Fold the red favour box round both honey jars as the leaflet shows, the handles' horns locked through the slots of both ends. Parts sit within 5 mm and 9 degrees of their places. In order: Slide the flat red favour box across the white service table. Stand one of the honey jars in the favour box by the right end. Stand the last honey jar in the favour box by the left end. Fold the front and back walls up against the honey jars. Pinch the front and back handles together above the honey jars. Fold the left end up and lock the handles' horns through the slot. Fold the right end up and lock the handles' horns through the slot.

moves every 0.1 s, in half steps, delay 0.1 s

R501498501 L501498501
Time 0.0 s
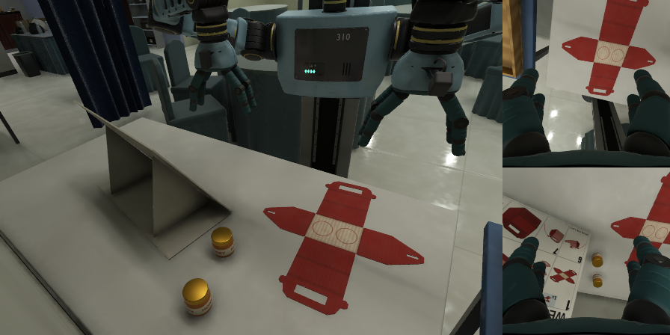C534 R479556396500600500595500468112t519434631i519566631m481566631r481434631e440514461 L559557348500600500405500532112t519566631i519434631m481434631r481566631e624515387

R501494501 L501494501
R501484501e500486497 L501484501e497486500
R501470501e500470497 L500468503e497470500
R500452503e500454497 L501452504e497454500
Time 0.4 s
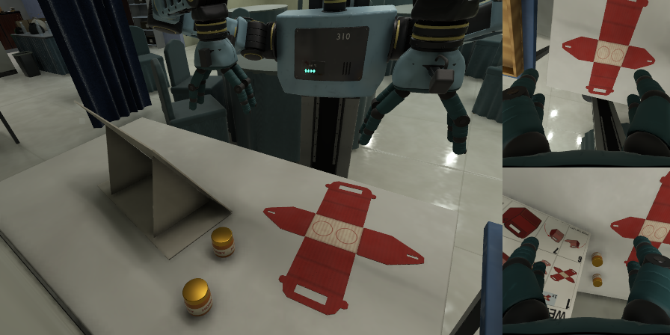C534 R479554396500600500595500468112t519434631i519566631m481566631r481434631e440514461 L559555347500600500405500532112t519566631i519434631m481434631r481566631e623514387

R501440504e503446497 L501440504e496448498
R501436504e503444497 L503438503e494446500
R501442501e503448497 L501442501e494448500
R501448501e502450496 L501448501e496452498
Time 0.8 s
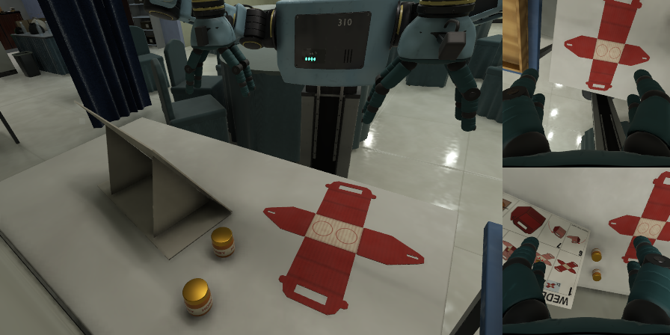C534 R479544396500600500595500468112t519434631i519566631m481566631r481434631e441505461 L559545348500600500405500532112t519566631i519434631m481434631r481566631e623505387

R501450501e500450497 L501450501e496452498
R501448501e500450497 L501448501e497450500
R501450501e500450497 L501450501e497450500
R503450503e500450497 L500450503e497450500
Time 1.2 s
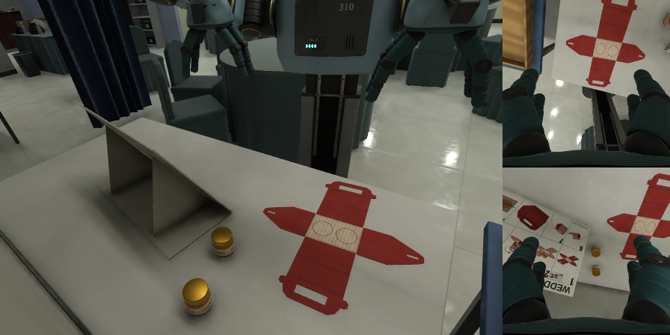C534 R479536396500600500595500468112t519434631i519566631m481566631r481434631e441496461 L559536348500600500405500532112t519566631i519434631m481434631r481566631e623497387

R501450504e500450497 L500450503e497450500
R500450503e500450497 L503450503e499450499
R500458503e499452499 L503456503e500452497
R501472501e500464497 L503472503e500466497
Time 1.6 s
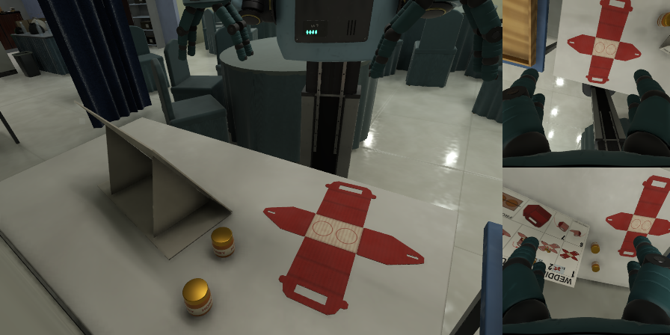C534 R479527396500600500595500468112t519434631i519566631m481566631r481434631e441487461 L559527348500600500405500532112t519566631i519434631m481434631r481566631e623487387

hold
L501496501
hold
hold
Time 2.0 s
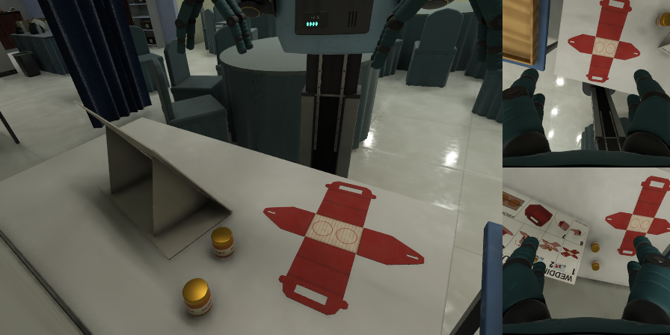C534 R479525396500600500595500468112t519434631i519566631m481566631r481434631e440483461 L559525348500600500405500532112t519566631i519434631m481434631r481566631e624483387

hold
hold
B503500498
B511502494
B522504487
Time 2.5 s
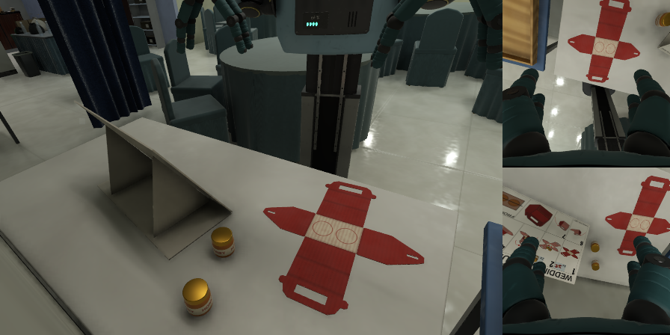C534 R479525396500600500595500467112t519434631i519566631m481566631r481434631e440483461 L559525348500600500405500532112t519566631i519434631m481434631r481566631e623483386

B533506480
B542507475
B547507473
B548507473
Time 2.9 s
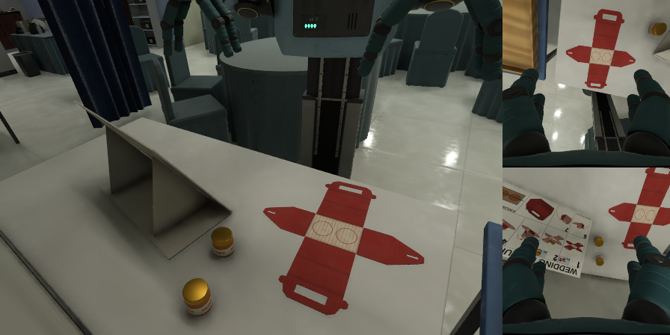C534 R472525388500600500593500463112t519434631i519566631m481566631r481434631e437483455 L549525335500600500407500537112t519566631i519434631m481434631r481566631e616483370

B544507474
B538506477
B529504483
B518503490
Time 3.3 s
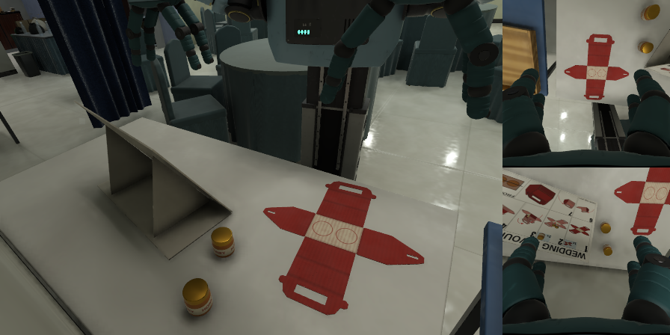C534 R461525375500600501590500456112t519434631i519566631m481566631r481434631e432483446 L534525317500600500410500544112t519566631i519434631m481434631r481566631e604483348

hold
R504496507
hold
hold
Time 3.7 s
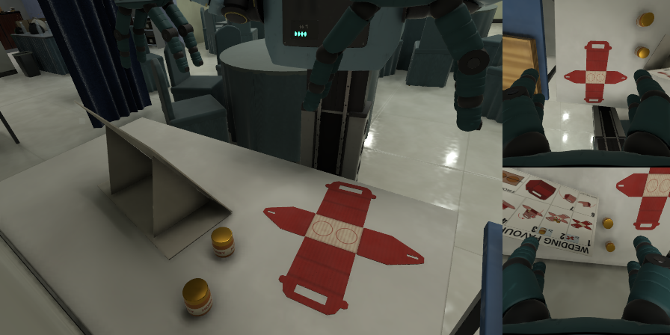C534 R458525373500600500589500454112t519434631i519566631m481566631r481434631e430483444 L530525313500600500411500546112t519566631i519434631m481434631r481566631e601483343

hold
hold
hold
hold
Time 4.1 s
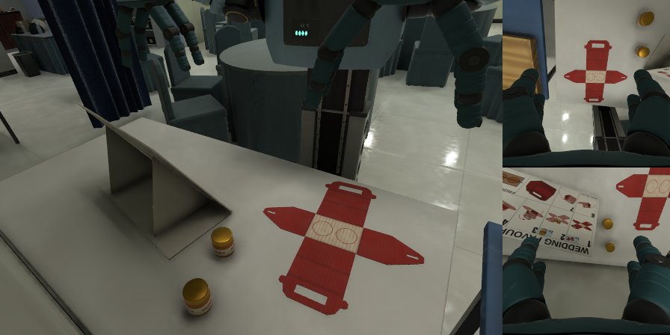C534 R458525373500600500589500454112t519434631i519566631m481566631r481434631e430483443 L530525313500600500411500546112t519566631i519434631m481434631r481566631e600483343

hold
hold
hold
hold
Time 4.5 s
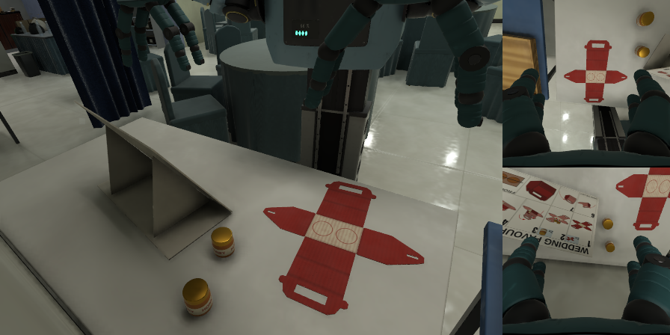C534 R459524374500600500589500454112t519434631i519566631m481566631r481434631e430483444 L531525314500600500411500546112t519566631i519434631m481434631r481566631e600483343

R506504498496506490500t500508500i500492500m500492500r500508500 L500512503509488508500t500492500i500508500m500508500r500492500
R512510492492512475500t500512500i500488500m500488500r500512500 L497528505519474518500t500495501i500503501m500503501r500496501
R524522482486522451500t500511500i500489500m500489500r500511500 L494554505536452532500t500494502i500510503m500510503r500490503
R532532469480532432500t500511499i500490499m500490499r500510499 L493576504551432543500t500496500i500504500m500504500r500496500
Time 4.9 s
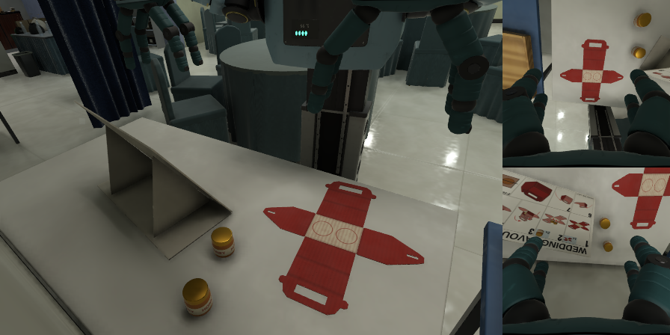C534 R459525373505600498587494452101t519442632i519559632m481559632r481441632e429484444 L530527314496600505409494540106t519561632i519438632m481438632r481561632e602485342

R539540457478540418500t500511500i500489500m500489500r500511500 L490594501565416549500t500498499i500502499m500502499r500498499
R544546450477546411500t500511500i500489500m500489500r500511500 L490602498572408551500t500499498i500500498m500500498r500500498
R547548445477550405500t500512500i500488500m500488500r500512500 L490604498575402551500t500497499i500502499m500502499r500498499
R550548442477552405500t500505500i500490500m500490500r500510500 L490604498578400549500i500503500m500503500r500497500e581586519
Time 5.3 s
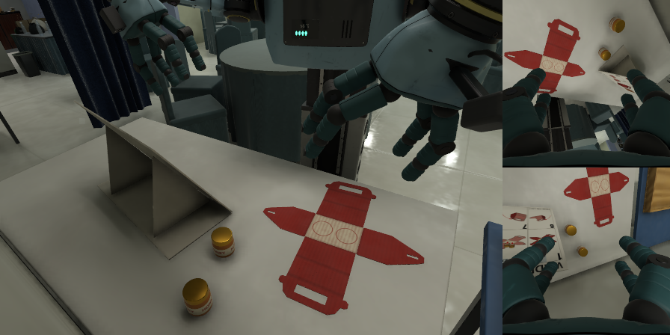C534 R466532365546587482564454438075t519455631i519546631m481546631r481454631e425494450 L527542315462588529407464490099t519558631i519442632m481442632r481558632e612498340

R553548442480556408500t500505500i500496500m500496500r500504500 L489602496578398546500t500496501i500504501m500504501r500495501
R555548441486560411500t500501500i500500499m500500499r500500499 L489602496580398542500t500491502i500513502m500513502r500487502
R556548440490564416500t500505499i500494499m500494499r500506499 L489602496580396536500t500497500i500503500m500503500r500497500
R556550437493568423500t500501500i500497500m500497500r500503500 L489598499582394532500t500494500i500509501m500509501r500491501
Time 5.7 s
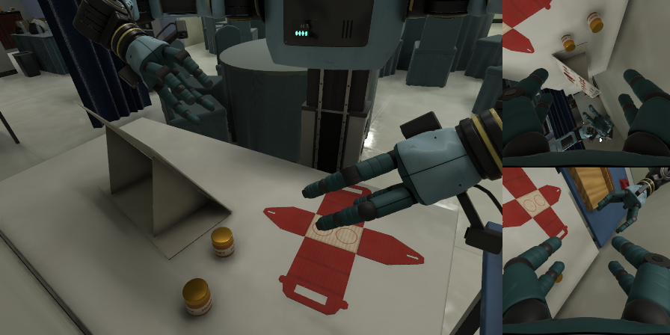C534 R476539354574549454508426434060t519463631i519539631m481539631r481461631e423508455 L523559314423558528445463425088t519552632i519448632m481448632r481552632e626513344

R555554438503572434500t500505500i500492500m500492500r500508500 L491594502581392525500t500505499i500495498m500495498r500505498
R549560438511574443500t500499500i500500501m500500501r500500501 L494588505581392519500
R536568438517576450500i500501500m500501500r500499500 L503580513582392511500
R522580438523578456500r500497500 L514572519583392504500
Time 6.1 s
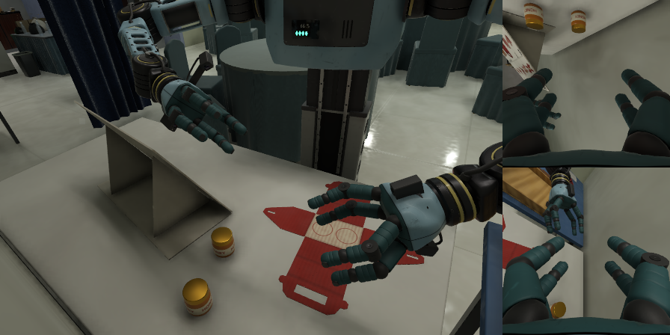C534 R486548342562520424451434443051t519466631i519533631m481533631r481467631e424521453 L521574313407537495507504400087t519552631i519449632m481449632r481551632e633524350

R505590439531582459500 L529558533584394498500
R488600441538586461500i500501500m500501500 L541544546583394494500r500501500
R475604445542588463500 L556530560583396488500
R465606451546590462500 L565522571586398485500
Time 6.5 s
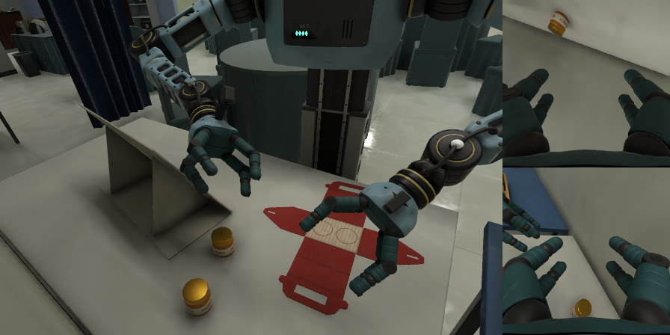C534 R486562330526522406415459466055t519464631i519536631m481536631r481464631e431537445 L525585316422548459562547438092t519554631i519446631m481446631r481554631e636529354

R457602458552588462500e570550416 L572520578586400483500
R455598465555588462500e572534412 L576522583586402480500
R452590473559584461500e573520411 L580530587587402474500
R453584480561582460500e576510414 L583542587587402471500
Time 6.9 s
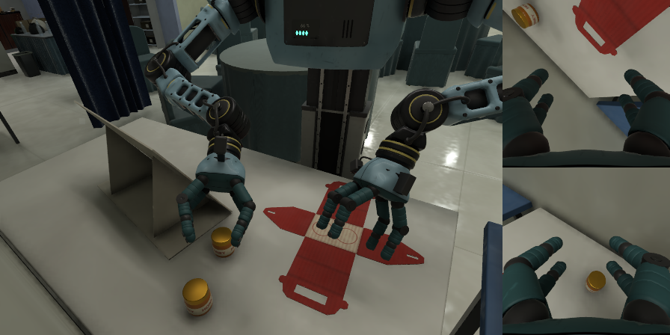C534 R478581321486548414401485507056t519464631i519536631m481536631r481464631e442547432 L538590328456578455583554513092t519554631i519446631m481446631r481554631e636529354

R457574490558576460500e573500419 L580552587580406469500
R460564498553568461500 L573558580573414470500
R470546502540552467500 L556552563555434475500
R481530506527536476500 L537536542538456482500
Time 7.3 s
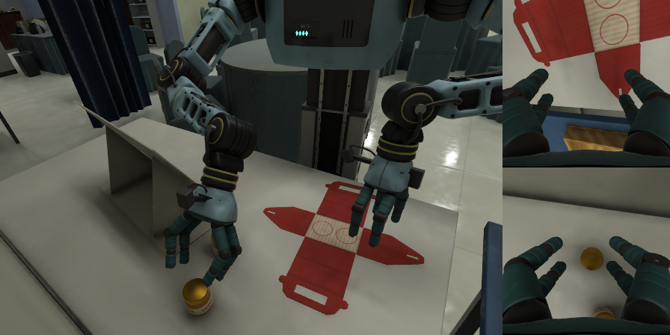C534 R469596319469579447413498549056t519464631i519536631m481536631r481464631e454548418 L553600343490598484563519575092t519554631i519446631m481446631r481554631e633532353

R491514505513518488500 L518520524520476490500
hold
hold
hold
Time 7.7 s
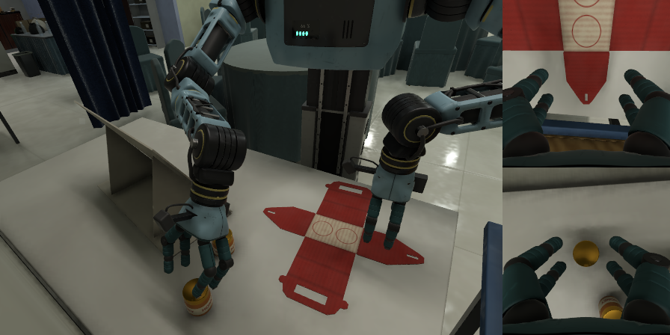C534 R467600320470588462421500562056t519464631i519536631m481536631r481464631e459547414 L558604349500600500547500588092t519554631i519446631m481446631r481554631e633533353

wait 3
R498498504
L498498504
hold
hold
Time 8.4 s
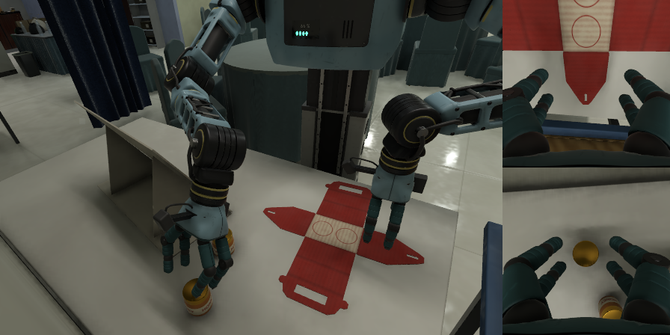C534 R467600320470587462421500562056t519464631i519536631m481536631r481464631e459547414 L558605349500600500547500588092t519554631i519446631m481446631r481554631e633533353

hold
L500510503
L501522501
L500542500
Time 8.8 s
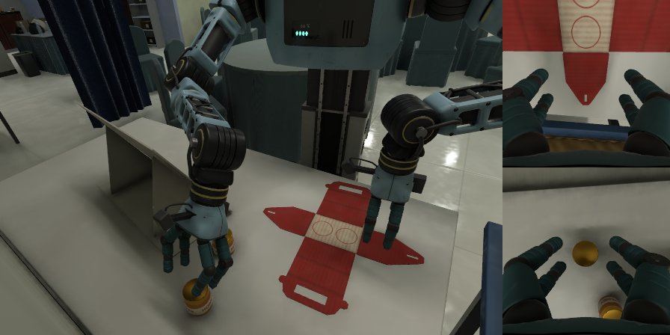C534 R467600320470587462421500562056t519464631i519536631m481536631r481464631e459547414 L558605349500600500547500588092t519554631i519446631m481446631r481554631e633534353

L500558500
L499564501
L500562503
L500548503
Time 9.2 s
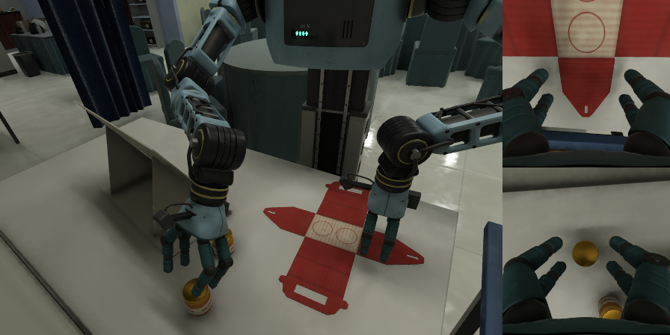C534 R467600320470587462421500562056t519464631i519536631m481536631r481464631e459547414 L558615349500600501547499588092t519554631i519446631m481446631r481554631e631537354

L500534503
L499518501
hold
hold
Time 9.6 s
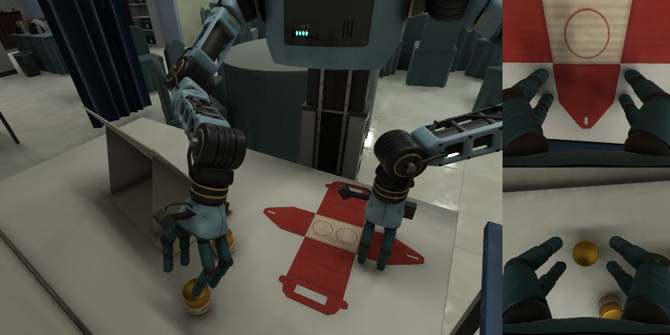C534 R467600320470587462421500562056t519464631i519536631m481536631r481464631e459547414 L558620349500600500547500588092t519554631i519446631m481446631r481554631e630540355

hold
Lt500495500i500506500m500506500r500494500
hold
R499498501 Lt500494500i500506500m500507500
Lt500494501i500506501m500506501r500494501
Lt500497501i500504501m500504501r500496501
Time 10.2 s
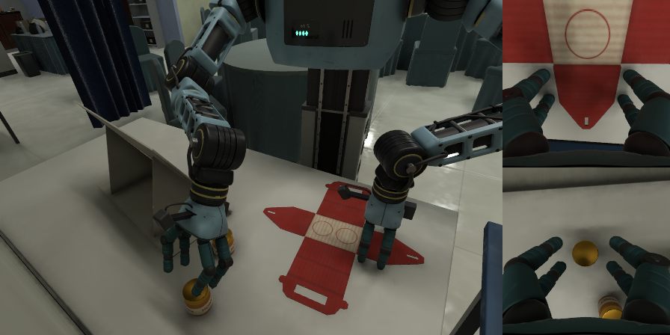C534 R467600320470587462421500562056t519464631i519536631m481536631r481464631e459547414 L558620349500600500547500588086t518552631i519449630m481449630r481551630e630540354

Lt500494501i500510501m500510501r500490501
Lt500490501i500515501m500515501r500485501
Lt500489501i500517501m500517501r500483501
Lt500489500i500516500m500516500r500485500
L504506502t500494500i500507500m500506500r500493500
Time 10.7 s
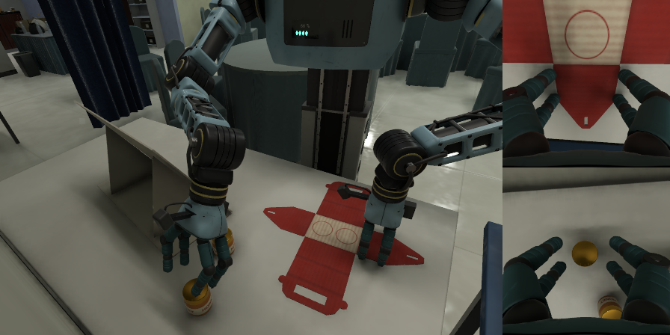C534 R466600320470587462421500562056t519464631i519536631m481536631r481464631e459547414 L558620349500600500547500588072t518545632i519457631m481458631r481543631e629540354

Lt500502500i500495500m500494500r500504500
L503506503t500500499i500499500m500499500r500501500
L501506507t500504500i500494500m500494500r500506500
L496506517500502500500
L490506528
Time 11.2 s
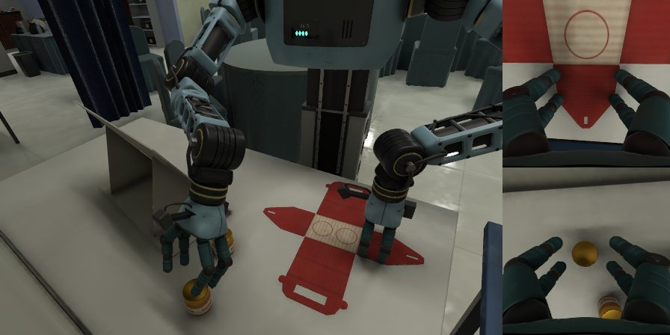C534 R466600320470587462421500562056t519464631i519536631m481536631r481464631e459547414 L558620349500600500547500588065t518542631i519461631m481461631r481539631e630540354

L480506550500504500500i500496500m500496500r500505500
L470506569500506500500
L460506591500506500500
L454504605500508500500
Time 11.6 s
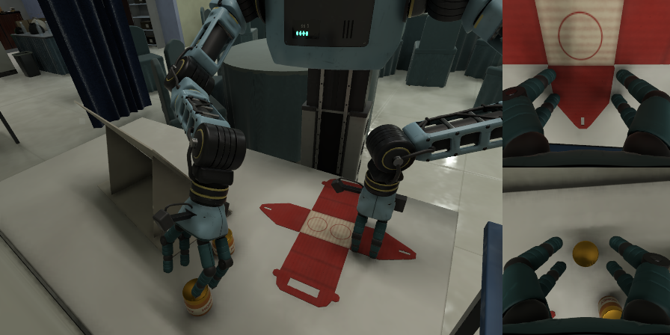C534 R467600320470587462421500562056t519464631i519536631m481536631r481464631e459547414 L555620355500600500549500587073t518544631i519455631m481455631r481544631e628542355

L452504615500508500500
L450504619500510500500
L452504615500508500500e434550513
L454504605500508500500e433544514
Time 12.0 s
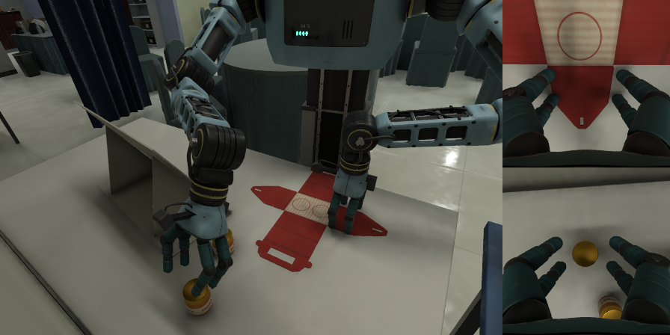C534 R467600320470587462421500562056t519464631i519536631m481536631r481464631e459547414 L547620373500600500554500584074t518544631i519455631m481454631r481544631e619550356

L462504587500506500500
L470504569500506500500
L481504548
L490504531
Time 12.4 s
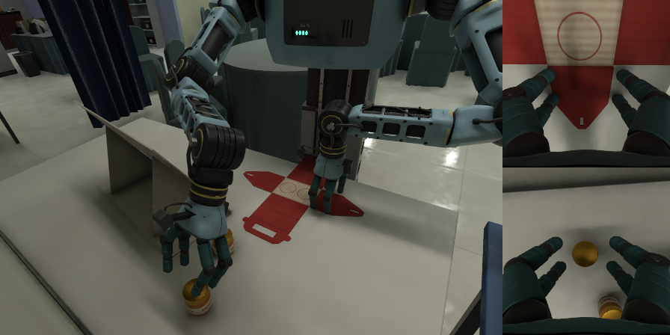C534 R466600320470587462421500562056t519464631i519536631m481536631r481464631e459547414 L540620389500600500557500582074t518545631i519454631m481454631r481544631e609557358

L495506518
hold
hold
hold
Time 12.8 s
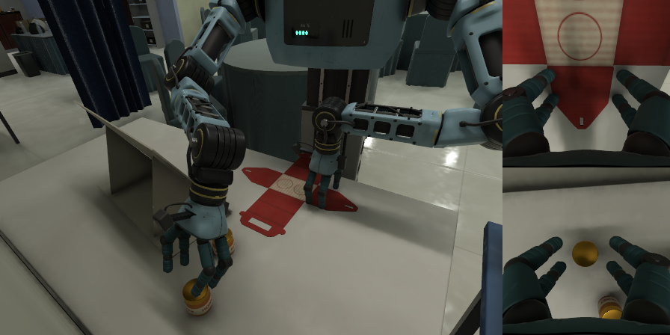C534 R467600320470587462421500562056t519464631i519536631m481536631r481464631e459547414 L538620392500600500558500582074t518545631i519454631m481454631r481544631e607558360

R500508503 L501502504
R501520501 L500494503t500502500i500499500m500499500r500502500
R503538500 L493476493502500506500t500505500i500496500m500496500r500505500
R503552500 L484452476506500510500t500507500i500494500m500494500r500507500
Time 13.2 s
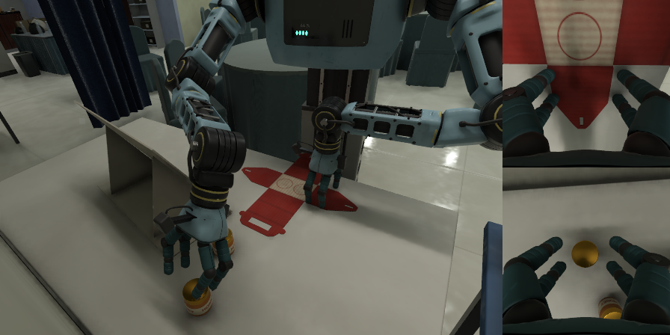C534 R467602320470587462421500562056t519464631i519536631m481536631r481464631e459548414 L538620393500600500558500582075t518546631i519454631m481454631r481545631e607558360

R504558502 L468434448513498521500r500506500
R503558503 L450428422521498530500
R503546503 L432434400525498537500i500498500
R501534501 L422442385526496538500
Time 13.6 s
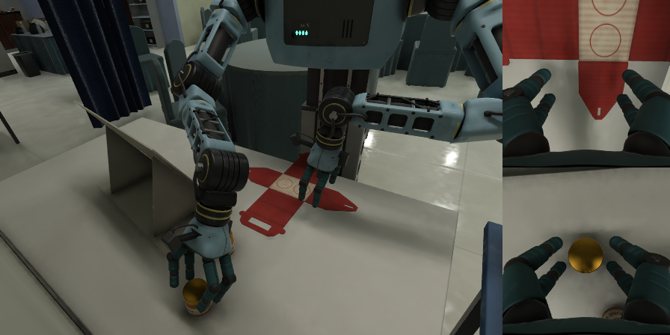C534 R467612320470588462421500562056t519464631i519536631m481536631r481464631e463550413 L532609383487599509557500582087t518552631i519449631m481449631r481551631e611554356

R500518503 L419452382523496538500e507466475
R500508503 L422458385522496537500
L435468405518498529500
L452476430511498522500
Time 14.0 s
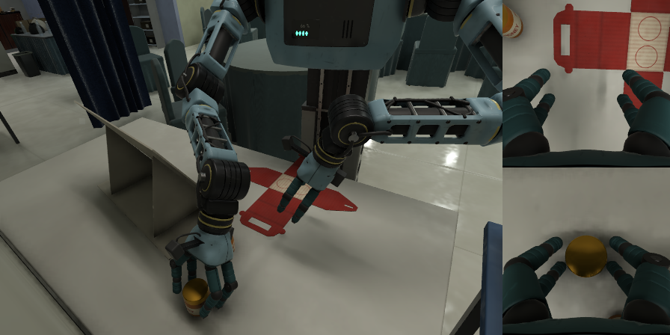C534 R467616320470587462421500562056t519464631i519536631m481536631r481464631e464551413 L517601363466591523555500583088t518552631i519448631m481448631r481552631e613548352

L474488462
L488494484502498506500
hold
hold
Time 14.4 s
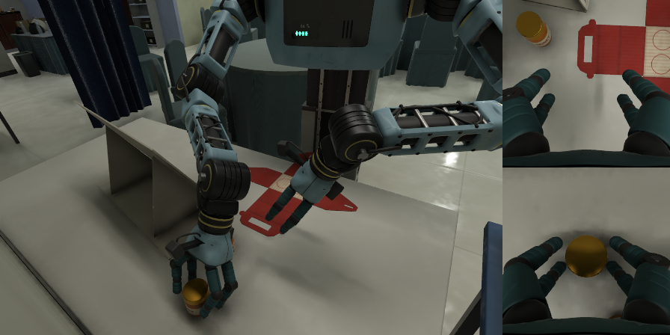C534 R467616320470587462421500562056t519464631i519536631m481536631r481464631e464551413 L512598356460587527555500584088t518552631i519448631m481448631r481552631e611547351

hold
hold
hold
L501500504
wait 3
Rt500506500i500494500m500494500r500506500 Lt500495500i500506500m500506500r500494500
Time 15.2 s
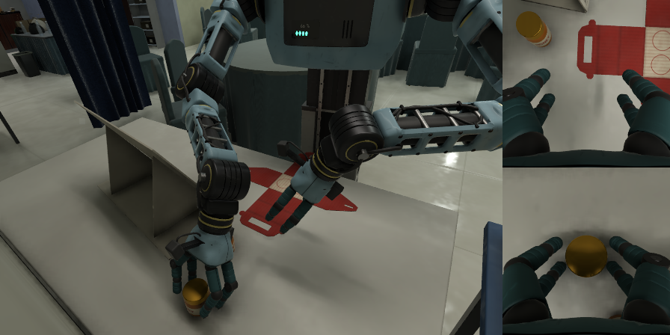C534 R467616320470587462421500562056t519464631i519536631m481536631r481464631e464551413 L513598356459587527555500584088t518552631i519448631m481448631r481552631e611547351

Rt500512500i500488500m500488500r500512500 Lt500489500i500512500m500512500r500488500
Rt500512500i500488500m500488500r500512500 Lt500489500i500512500m500512500
Rt500512500i500488500m500488500r500512500 Lt500489500i500511500m500511500r500489500
Rt500501500i500498499m500498499r500502499 Lt500497500i500505500m500506500r500495500
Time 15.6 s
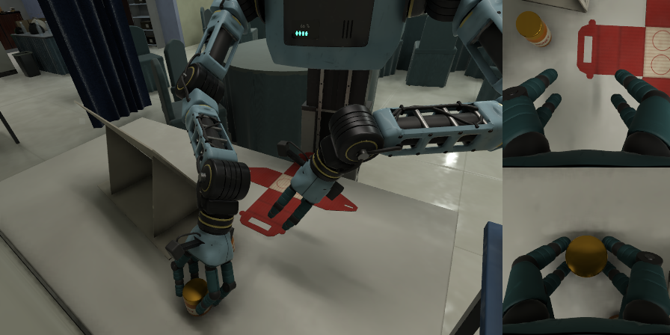C534 R467616320470587462421500562035t519474631i519526631m481526631r481474631e464551413 L513598356459587527555500584067t518541631i519459631m481459631r481542631e611547351

Rt500504498i500492497m500491497r500507497 Lt500497500i500504500m500504500r500496500
Rt500509496i500484494m500484494r500515495 Lt500496499i500506499m500506499r500494499
Rt500508497i500487496m500487496r500512496 Lt500490498i500514498m500514498r500486498
Rt500507498r500511497 Lt500498500i500504500m500504500r500496500
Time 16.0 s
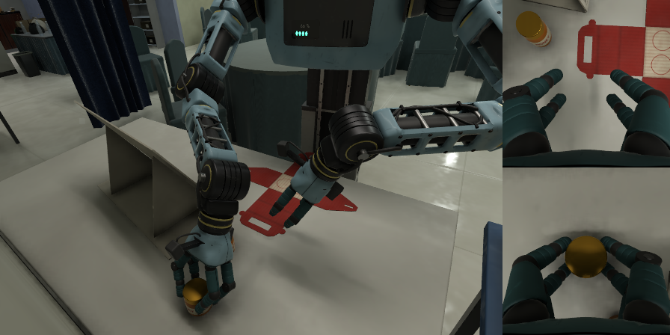C534 R467616320470587462421500562032t519476630i519524630m481524630r481476630e464551413 L513598356459587527555500584054t518536631i519465631m481466631r481535631e611547351

Ri500489497 Lt500502501i500496501m500496501r500504501
Lt500504501i500493501r500507501
hold
hold
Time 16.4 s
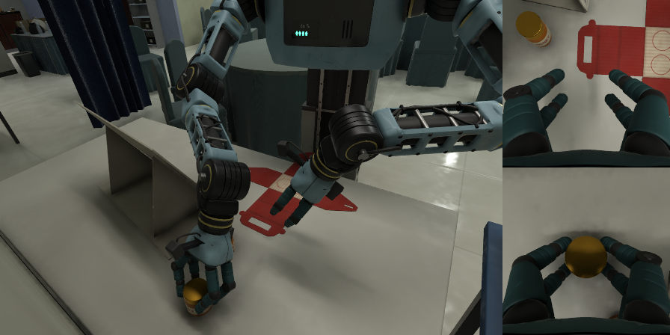C534 R467616320470587462421500562032t519476630i519524630m481524630r481476630e464551413 L513598356459587527555500584055t518536631i519465631m481465631r481535631e611547351

R500494503
R500488503
R501466504e486488499 L501500499
R505444509500498500500e474484504 L503500495
R513416523500492500500e458484513 L504498480
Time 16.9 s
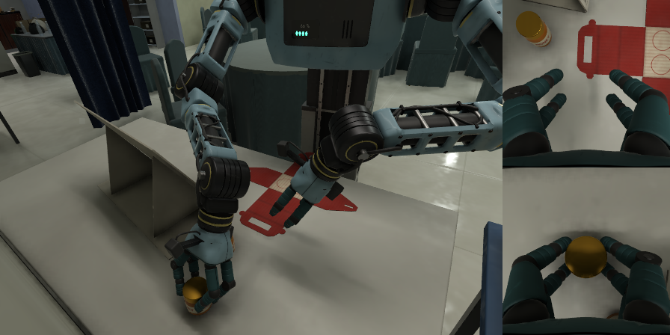C534 R467614320470587462421500562032t519476630i519524630m481524630r481476630e463551414 L513598356459587527555500584055t518536631i519464631m481464631r481536631e611547351

R526400541500486500500t500508498i500487496m500488496r500513496e449488527 L508496466
R540396563500476500500t499509498i500485496m500486496r500515496e441492539 L509496447
R552404582500468500500t499510497i500484495m500484495r500517495e440494547 L508496434
R563424602501458501500e441498557 L499496429
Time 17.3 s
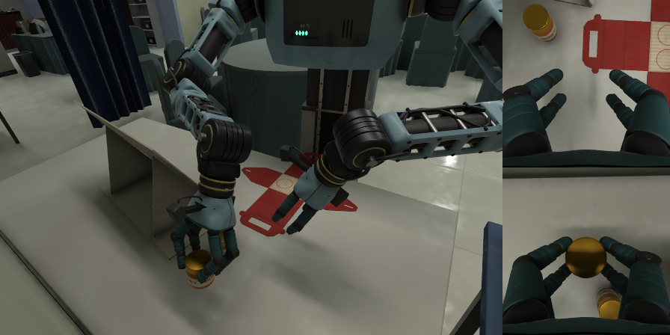C534 R472596327474587458416500554030t519477630i519523630m481523630r481476630e452549420 L514598349459587527555500584055t518536631i519464631m481464631r481536631e611545350

R567444615503450500500i500484495e444500566 L486496435
R570470625503442500500e446500575 L466498450
R567488630503434500500e445496583 L451500469
R560508634501424499500e445488594 L437502492
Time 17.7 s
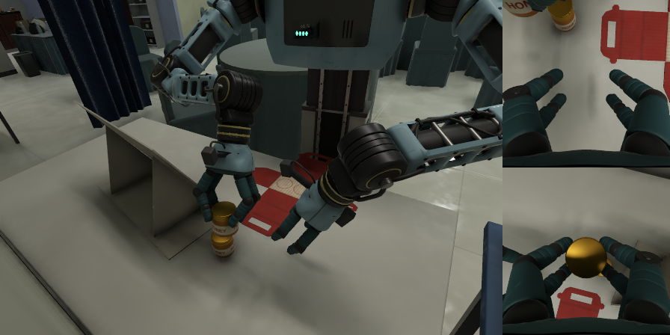C534 R483587343485587453405500531030t519477630i519523630m481523630r481477630e444549429 L512598339459587527555499584055t518536631i519464631m481464631r481536631e607545348

R550520635501418499500e443478604 L430502508
R534530632501412499500e444462611 L425502521
R522532630503410500500 L426504528
R505532624501408499500 L427504532
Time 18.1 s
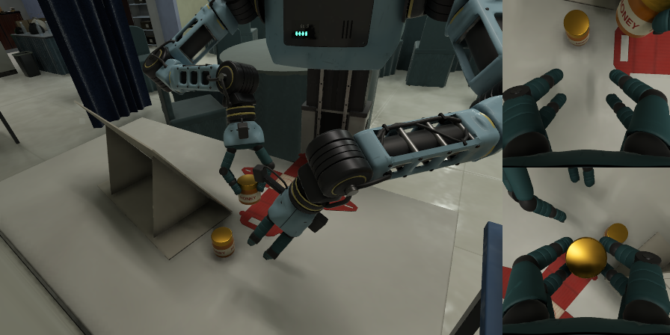C534 R492590366507587452401499484030t519477630i519523630m481523630r481477630e434546447 L500599339460587527555499583055t518536631i519464631m481464631r481536631e595545348

R493528616501408499500 L430504535
R485524604501410499500 L431502537
R480518589501418499500 L432504538
R483512568501436499500 L438504536
